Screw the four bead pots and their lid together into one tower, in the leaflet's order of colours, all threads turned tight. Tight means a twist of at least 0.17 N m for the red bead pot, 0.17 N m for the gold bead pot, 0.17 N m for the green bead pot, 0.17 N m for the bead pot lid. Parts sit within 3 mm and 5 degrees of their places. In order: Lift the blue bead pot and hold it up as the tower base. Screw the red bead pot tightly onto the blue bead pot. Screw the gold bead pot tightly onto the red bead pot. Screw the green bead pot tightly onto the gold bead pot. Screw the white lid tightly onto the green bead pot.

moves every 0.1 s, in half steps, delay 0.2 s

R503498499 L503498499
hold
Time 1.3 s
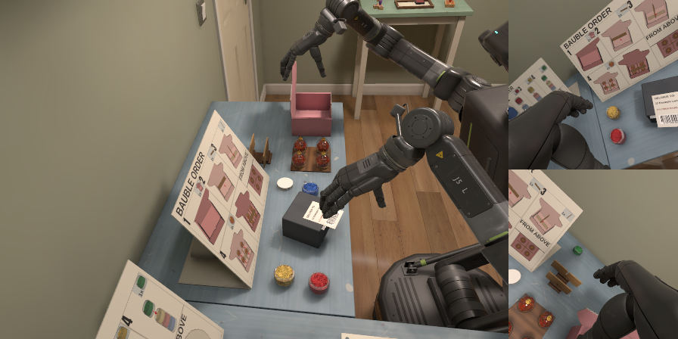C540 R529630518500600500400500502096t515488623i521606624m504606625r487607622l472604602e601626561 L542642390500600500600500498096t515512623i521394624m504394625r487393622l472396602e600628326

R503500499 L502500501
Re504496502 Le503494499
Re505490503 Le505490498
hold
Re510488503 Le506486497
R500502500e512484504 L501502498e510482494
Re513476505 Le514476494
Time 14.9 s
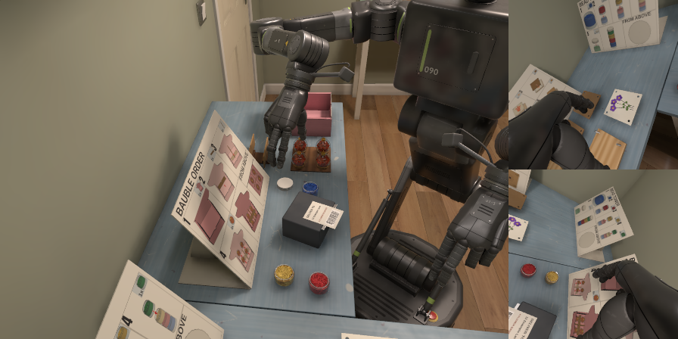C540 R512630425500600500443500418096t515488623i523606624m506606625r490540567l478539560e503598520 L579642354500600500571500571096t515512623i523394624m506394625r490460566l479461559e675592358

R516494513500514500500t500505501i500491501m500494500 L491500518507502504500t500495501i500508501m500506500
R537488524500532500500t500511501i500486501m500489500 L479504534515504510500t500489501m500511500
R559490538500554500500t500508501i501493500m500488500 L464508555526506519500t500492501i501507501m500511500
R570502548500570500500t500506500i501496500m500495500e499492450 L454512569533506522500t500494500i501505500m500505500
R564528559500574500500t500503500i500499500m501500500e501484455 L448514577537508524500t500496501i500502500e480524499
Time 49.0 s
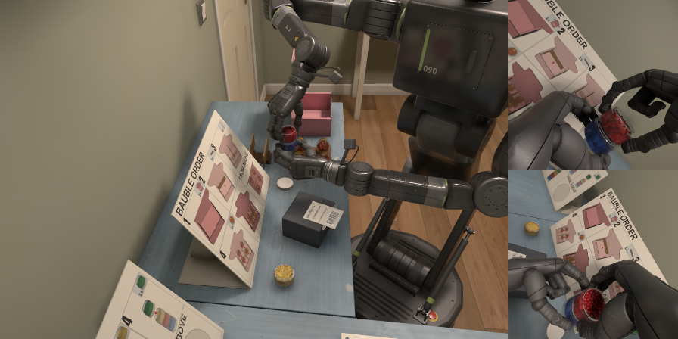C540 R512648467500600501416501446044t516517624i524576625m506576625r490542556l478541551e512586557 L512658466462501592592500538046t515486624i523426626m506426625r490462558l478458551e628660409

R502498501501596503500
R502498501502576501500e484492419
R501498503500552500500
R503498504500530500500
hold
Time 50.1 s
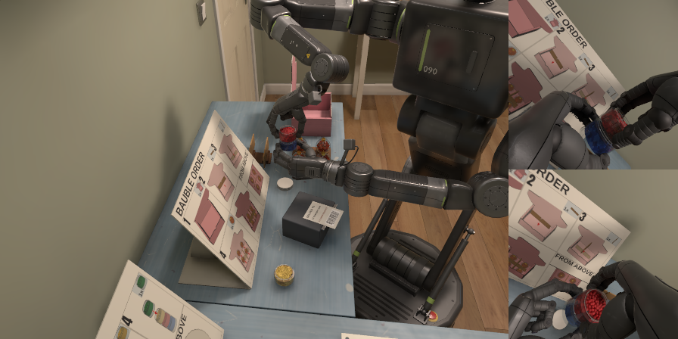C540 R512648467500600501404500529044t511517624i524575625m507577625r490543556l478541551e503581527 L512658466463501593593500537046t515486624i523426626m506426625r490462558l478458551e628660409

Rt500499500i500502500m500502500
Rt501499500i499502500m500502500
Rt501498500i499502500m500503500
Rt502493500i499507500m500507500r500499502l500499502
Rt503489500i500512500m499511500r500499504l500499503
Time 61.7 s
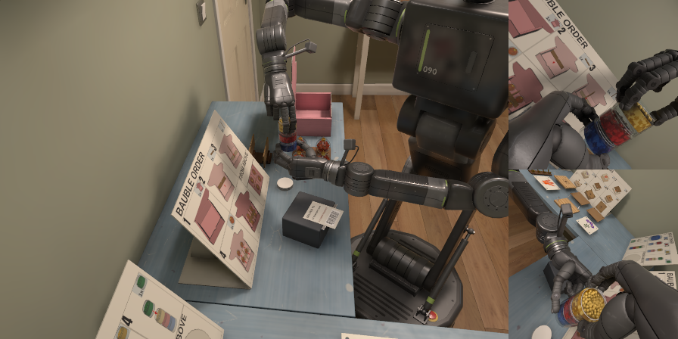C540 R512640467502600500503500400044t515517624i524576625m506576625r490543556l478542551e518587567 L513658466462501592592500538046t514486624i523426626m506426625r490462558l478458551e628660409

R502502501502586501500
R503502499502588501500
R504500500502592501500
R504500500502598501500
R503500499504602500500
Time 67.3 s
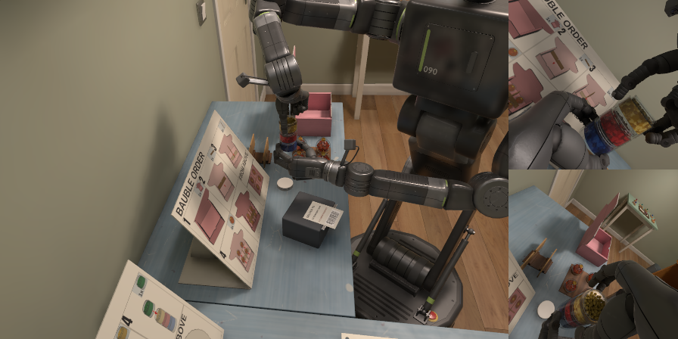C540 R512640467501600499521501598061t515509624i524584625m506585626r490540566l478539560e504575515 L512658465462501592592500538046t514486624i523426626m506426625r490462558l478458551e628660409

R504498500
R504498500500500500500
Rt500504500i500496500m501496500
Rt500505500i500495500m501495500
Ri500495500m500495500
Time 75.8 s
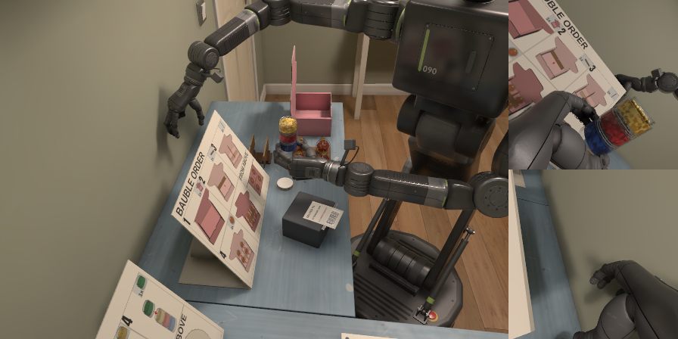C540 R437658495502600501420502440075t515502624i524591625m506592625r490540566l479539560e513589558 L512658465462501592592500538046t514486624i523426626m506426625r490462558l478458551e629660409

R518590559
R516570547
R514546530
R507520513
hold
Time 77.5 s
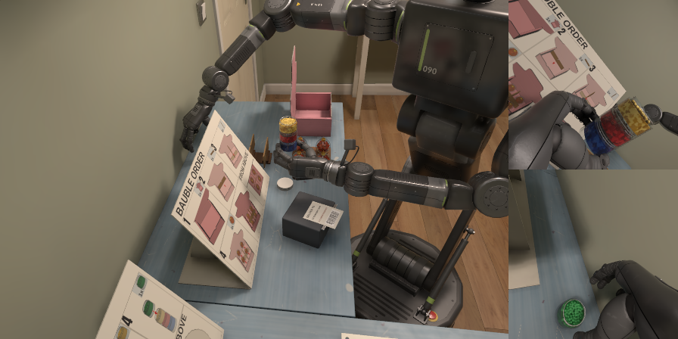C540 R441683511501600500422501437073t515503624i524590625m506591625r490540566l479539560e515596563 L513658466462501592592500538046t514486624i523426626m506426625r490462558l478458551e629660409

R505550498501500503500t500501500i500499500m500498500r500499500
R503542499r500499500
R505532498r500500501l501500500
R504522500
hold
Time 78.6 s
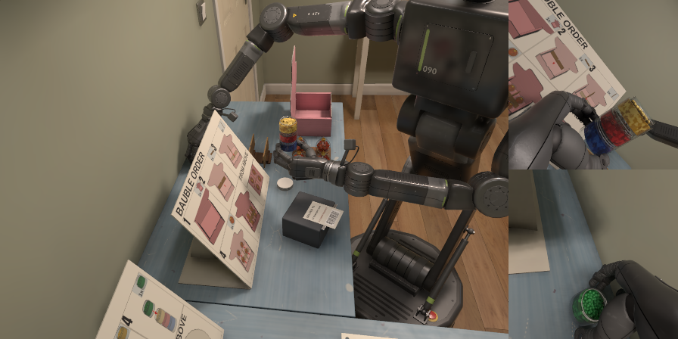C540 R441699511500600501422500437064t515507624i524586625m506586625r490540567l479539559e512602556 L512658465462501592592500538046t514486624i523426626m506426625r490462558l478458551e629660409

Rt500505500i500495500m500495500
Ri500495500m500495500
Rt500504500i500495500m500495500
Rt500499500i500501500m500495500
Rt501506500i500498500m500498500r500500499
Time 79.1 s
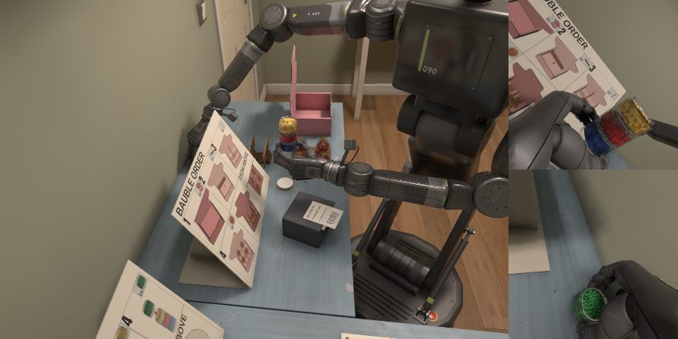C540 R441699511500600500422500437048t515514624i524578625m506578625r490540567l479539559e512602556 L512658465462501592592500538046t514486624i523426626m506426625r490462558l478458551e629660409

Rt501519497i499492499m500494498r500500497l500500498
Rt502531493i499485497m500488496
R503488499t502531492i499484497m500486496r500500497l500500497
R503474499t502531492i498482497m500484496r500500497
R503456499500490500500r500500497l501500498
R504442500500472500500r500500497l501501498
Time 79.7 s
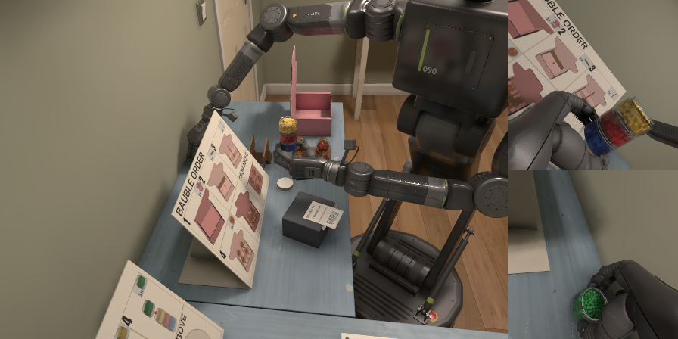C540 R441699511500600501422500437045t515517624i524577625m506577625r490540564l479539557e512602556 L512658465462501592592500538046t514486624i523426626m506426625r490462558l478458551e629660409

R511436501500450500500t503532491r500500497l500501498
R517436507498432499500
R522436509498418499500r500501497l500500498
R532434512498410499500
R541430513500408500500
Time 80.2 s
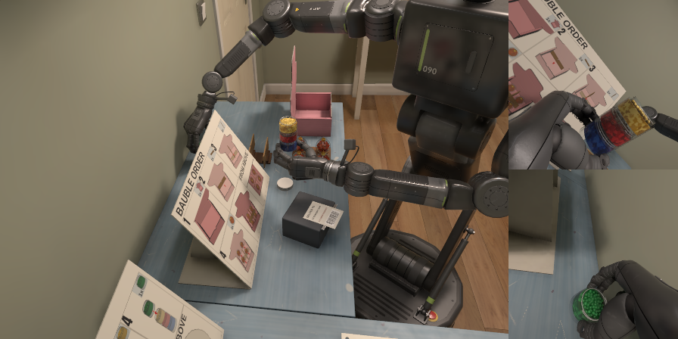C540 R442686512500600501445501416045t515517624i524576626m506576625r490540559l479540554e515600561 L512658466462501592592500538046t514486624i523426626m506426625r490462558l478458551e629660409

R550430513500408500500r499501499l500501499
R558428510500408500500
R562428506501410498500
R567428502501412498500r500501499l500501499
R571430495501412498500
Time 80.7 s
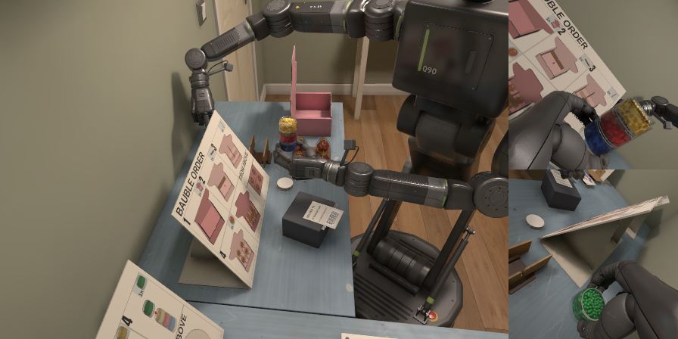C540 R452669515499600500522500403045t515517624i524576626m506576625r490541557l478541552e514599560 L512658465462501592592500538046t514486624i523426626m506426625r490462558l478458551e629660409

R576430488501412498500e494480494
R578432480503412499500e495476493 Le497498501
R577434475503414499500
R578436469503414499500
R574440467503418499500
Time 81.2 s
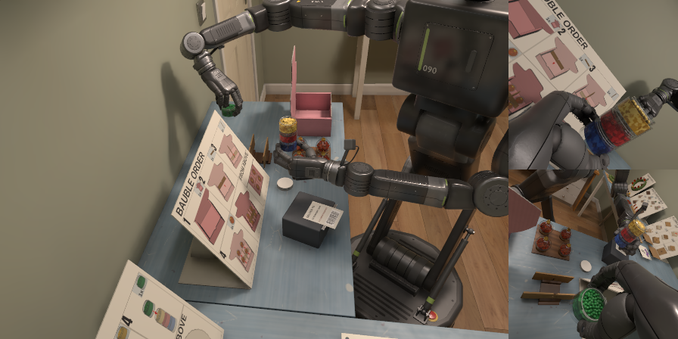C540 R470652513499600499584500446044t515517624i524576626m506576625r490542556l478542551e513594559 L512658465462501592592500538046t514486624i523426626m506426625r490462558l478458551e629660410

R565450467503430499500
R557458465501438498500e489474478 Le497500501
R556460462501440498500e489452474
R562456456501432498500e487432464
R571452447500424500500e488426455
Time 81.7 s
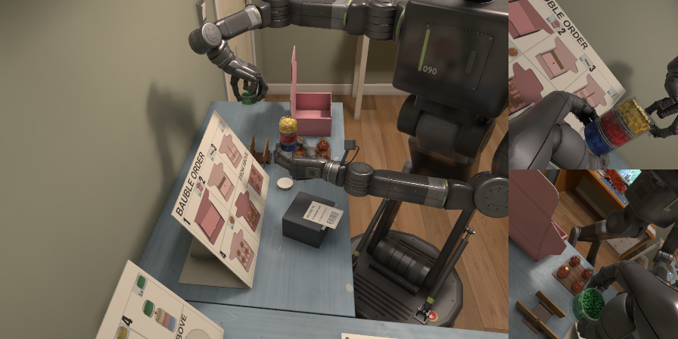C540 R487639505500600500599500510044t515517624i524576626m506576625r490542556l478542551e512590556 L512658465462501592592500538046t514486624i523426626m506426625r490462558l478458551e629660409

R576450438500420500500e489424444
R575454431500422500500e488434433
R572460425501422498500e487444418
R569468417501426498500e489452406
R566478406500428500500e492456392
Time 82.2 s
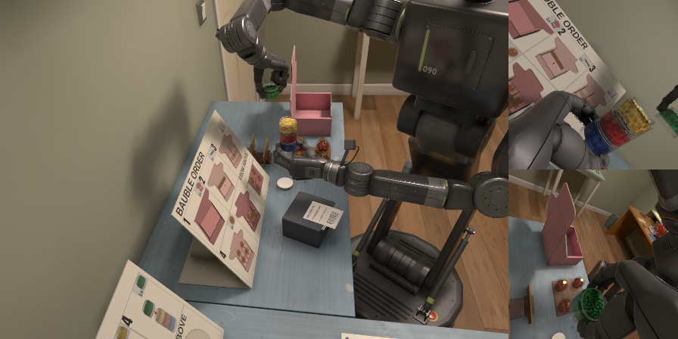C540 R504627492500600500572500569044t515517624i524576626m506576625r490542556l478542551e509573543 L513658465462501592592500538046t514486624i523426626m506426625r490462558l478458551e629660409

R560490405500438500500e497468390
R544500417498456499500e501482405
R527506440498476499500e503492434
R511504470498490499500e502498467
hold
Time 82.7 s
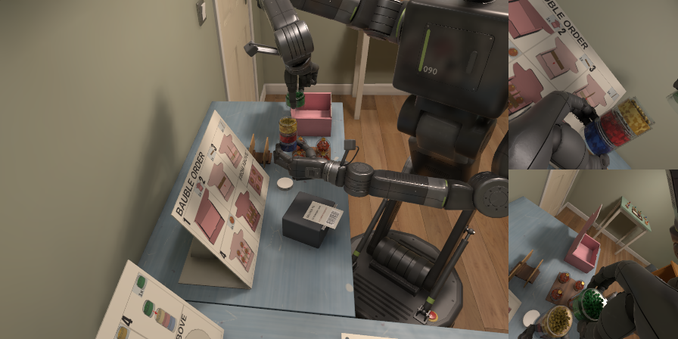C540 R519623470500600501523499597044t515517624i524576626m506576625r490542556l478542551e508563517 L512658465462500592592500538046t514486624i523426626m506426625r490462558l478458551e629660410

hold
hold
hold
R493502501499500502500
R479508505496500503500
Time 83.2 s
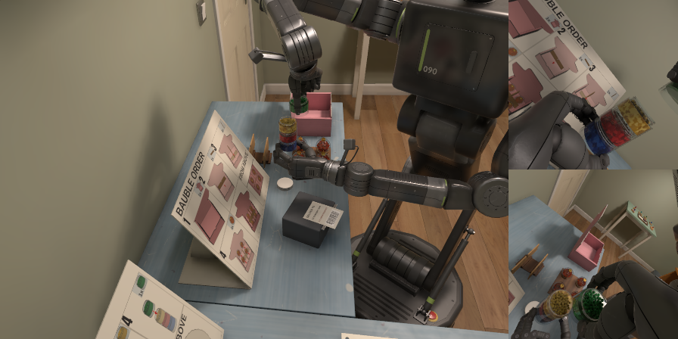C540 R520624466501600500519500598044t515517624i524576626m506576625r490542556l478542551e508562513 L512658466462501592592500538046t514486624i523426626m506426625r490462558l478458551e628660410

R468516510495500502500
R467518512495500502500
R478522507
R493522501
R504518497
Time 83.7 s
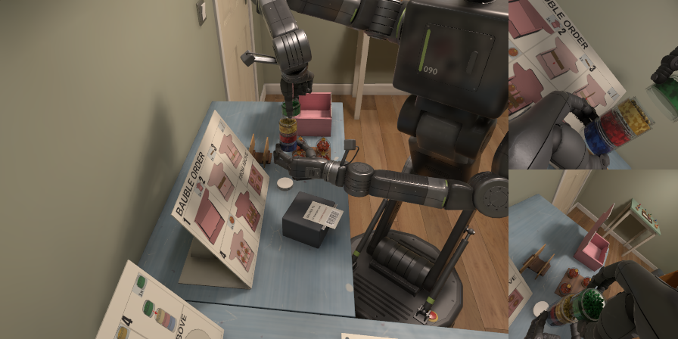C540 R514628467500600497519503598044t515517624i524576626m506576625r490542556l478542551e507565517 L512658465462501592592500538046t514486624i523426626m506426625r490462558l478458551e629660409

R504510497499504502500
R504504500499524502500
R502500501498544499500e500502509
R502498501498538499500
hold
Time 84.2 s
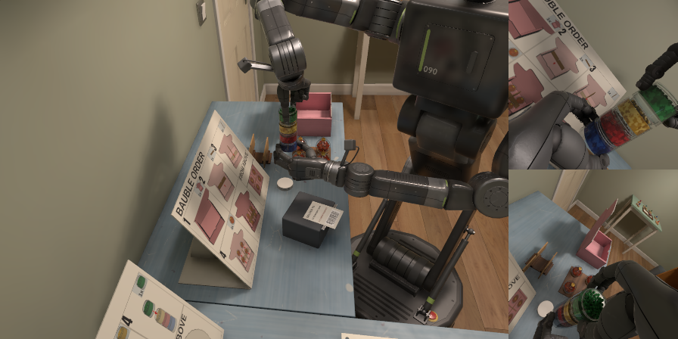C540 R513632467499600497525503597045t515517624i524576626m506576625r490542556l478542551e506568517 L513659465462501592592500538046t514486624i523426626m506426625r490462558l478458551e629660409

hold
hold
R504498497500522500500
R503498499500548500500
R502500501498578499500e498508533
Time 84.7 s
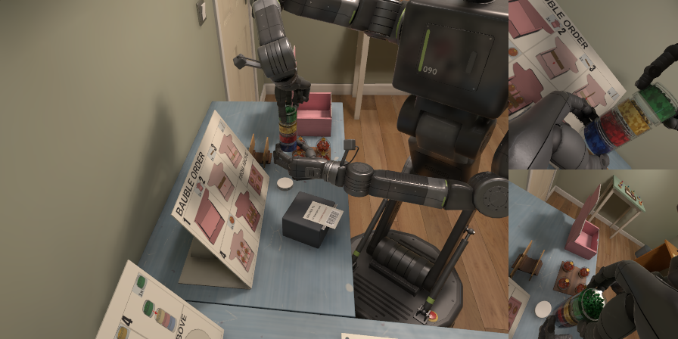C540 R513632467499600497540504591045t515517624i524577626m506576625r490542556l478542551e506567518 L512658465462501592592500538046t514486624i523426626m506426625r490462558l478458551e629660409

R502500501496598498500
R502498501498610499500e504510565
R502498501498614499500
R503498499498614499500e509532589
R503498499498614499500
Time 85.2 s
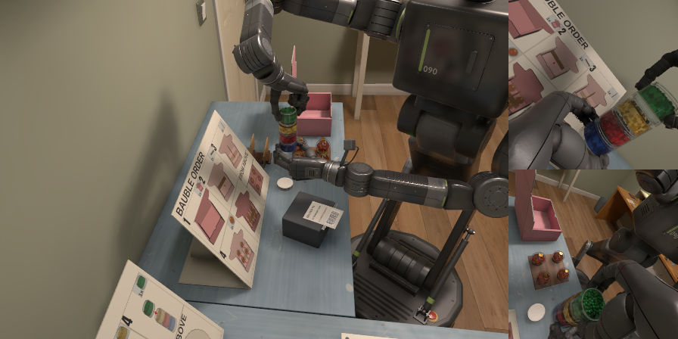C540 R513632467498600497589503545045t515517624i524577626m506576625r490542556l478542551e506570527 L512659465462501592592500538046t513486624i523426626m506426625r490462558l478458551e629660410

R502500501497612501500
R502500501497612501500
R502498501497612501500e540528596
R502500501498612499500
R504498502498606499500
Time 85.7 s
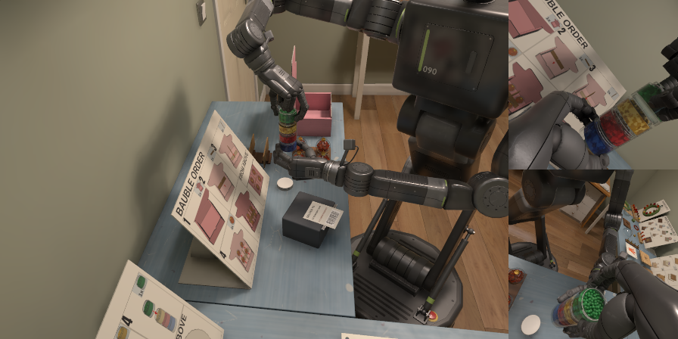C540 R512632467498600499587502450045t515517624i524577626m506576625r490542556l478542551e510578550 L512659466462501592592500538046t514486624i523426626m506426625r490462558l478458551e628660409

R504500502500602500500
R502500501500598500500
R503500499500592500500
R503498499500592500500
R503498499500592500500
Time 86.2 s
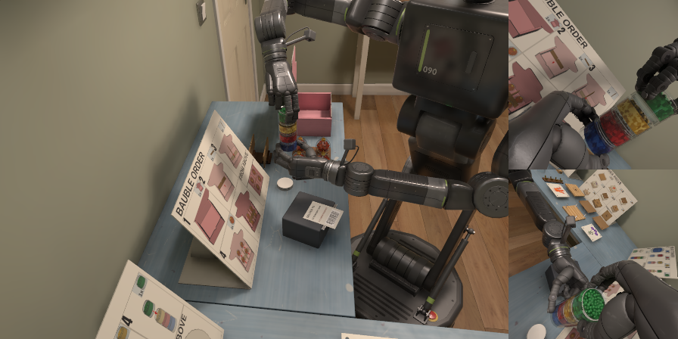C540 R512632468499600500512500401045t515517624i524577626m506576625r490542556l478542551e519586567 L513659466462501592592500538046t514486624i523426626m506426625r490462558l478458551e628660409

R502500501500596500500
R503500499501598498500
R503500499499600497500
R504500497499606497500
R504500497499610497500
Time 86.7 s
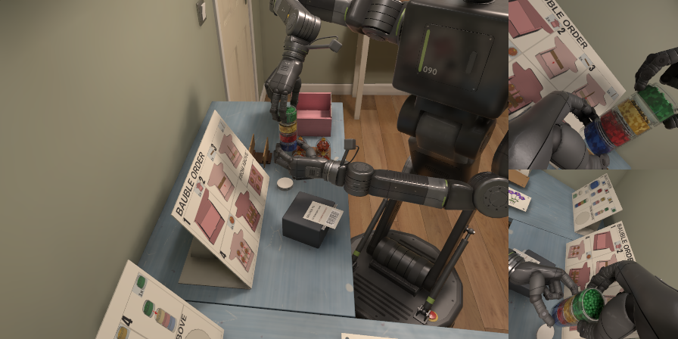C540 R513632468499600500436499423045t515517624i524577626m506576625r490542556l478542551e517584565 L513658466462501592592500538046t514486624i523426626m506426625r490462558l478458551e628660409

R504500497501606498500e461436382
R504500497501596498500
R503498499501576498500
R504498500501554498500
R504498502501532498500
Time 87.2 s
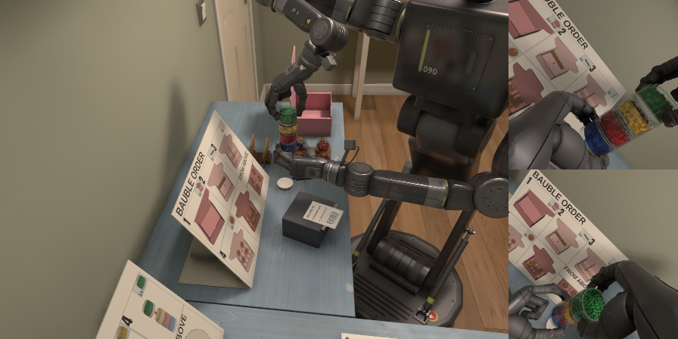C540 R513632468500600498400500503045t515517624i524576626m506576625r490542556l478542551e508570539 L512658465462501592592500538046t513486624i523426626m506426625r490462558l478458551e629660409

hold
hold
hold
R504498497t502530492i499484496r500501500
Rt501515498i499492499m500493498
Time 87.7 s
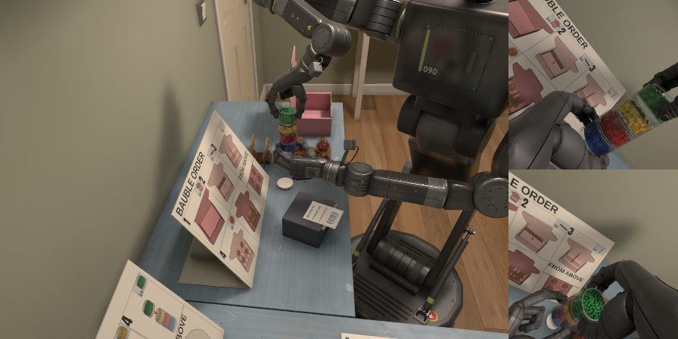C540 R513632468500600499404501529045t515517624i524576626m506576625r490542556l478542551e507568531 L512658466462501592592500538046t513486624i523426626m506426625r490462558l478458551e628660409

Rt500499500i499500500m500500501r500499500
Ri499501500m500501500r500499500
Rt500499500i500502500m500502500
Rt500499500i500502500m500502500
Rt500498500i500503500m500503500
Rt500493500i500507500m500507500r500499504l500499501
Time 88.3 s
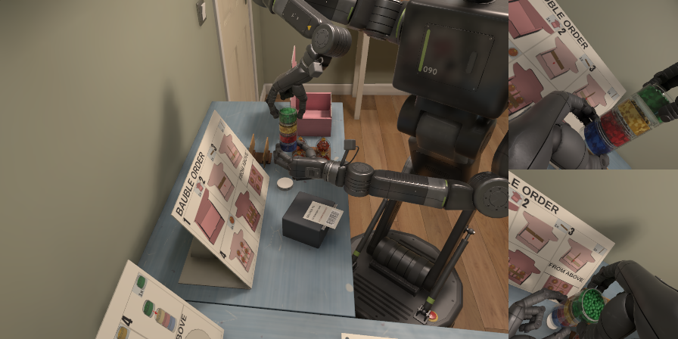C540 R513632468501600499404501529050t515514624i524579626m506578626r490542556l478542551e507568531 L512658465462501592592500538046t513486624i523426626m506426625r490462558l478458551e629660409

Rt500494500i500505500m500505500l501498505
Rt500497500r500499507l500498504
Rl501499506
R503498499499486502500r500500504l500499504
R503498499499464502500r500500502l501499503e506504540
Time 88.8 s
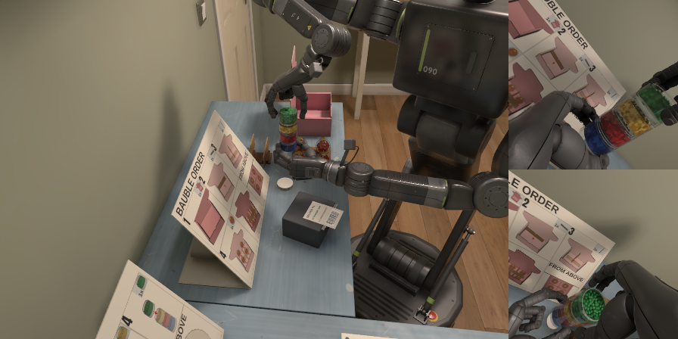C540 R513632468501600499404501529061t515508625i524585626m506584626r490540562l478540555e507568531 L512658465462501592592500538046t514486624i523426626m506426625r490462558l478458551e628660409

R502496501501432503500r500500502
R502496501501404503500l500500501
R504496502501392503500
R504496500498390504500
R504496497498394504500
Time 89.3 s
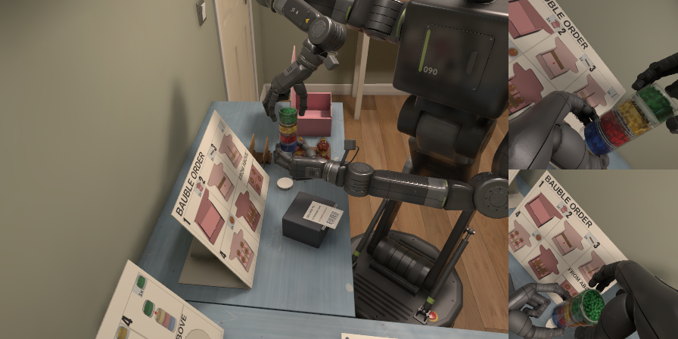C540 R512632467500600499403500476061t515509625i524585626m506584626r490540566l479539559e509572544 L512658465462501592592500538046t514486624i523426626m506426625r490462558l478458551e628660409

R502496496499398502500
R502498496501402503500
R501498498499406502500
R503498499499408502500
R501496498500410500500
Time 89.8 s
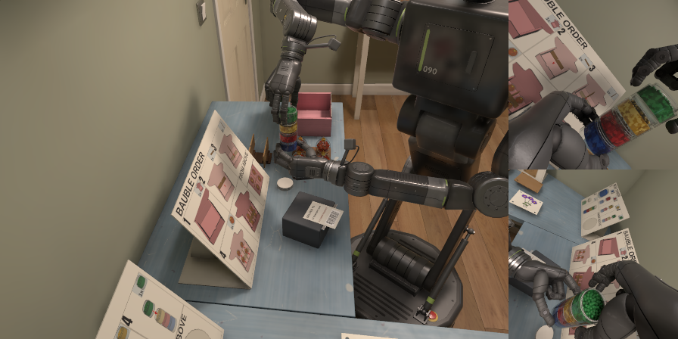C540 R513632467499600499459499409061t515509625i524585626m506584626r490540566l478539559e519587567 L513658466462501592592500538046t513486624i523426626m506426625r490462558l478458551e629660409

R503498499502406501500e488482480
R501498498501404503500
R501496498499396502500
R505498498502388501500
R505498498502382501500
